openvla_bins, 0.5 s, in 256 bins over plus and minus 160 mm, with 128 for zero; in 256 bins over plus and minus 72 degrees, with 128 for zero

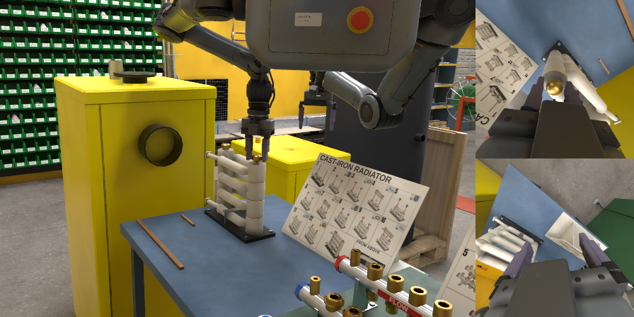R 273 -113 1468, -3 97 26, 98 7 -17, 94. L 61 -6 1336, -2 97 25, -92 -12 37, 42. Base. Camera 608, 3 -97 -26

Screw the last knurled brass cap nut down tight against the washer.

128 128 128 128 128 128 255 128 128 127 130 32 103 114 128 128 128
